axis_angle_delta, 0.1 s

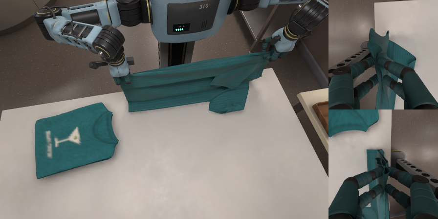R 282 -299 245, -17 0 -99, -99 0 17, 1, tips 18 -5 127, 19 12 128, -19 10 128, -19 -7 127. L 281 295 244, -17 0 -99, 99 0 -17, 0, tips 19 -4 128, 19 -20 130, -19 -13 128, -19 6 126. Base. Camera 719 -214 852, -41 7 -91, 17 98 -1

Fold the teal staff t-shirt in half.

right position: 0.0 0.0 0.0; gripper: 0.0; thumb: 0.0 1.9 -1.1; index: 0.0 -3.0 -1.9; middle: 0.0 -2.9 -1.9; ring: 0.0 2.7 -1.8
left position: 0.0 0.0 0.0; gripper: 0.0; thumb: 0.0 -2.1 -1.5; index: 0.0 3.7 -2.1; middle: 0.0 2.8 -1.7; ring: 0.0 -2.4 -1.6
base: 0.0 0.0 0.0
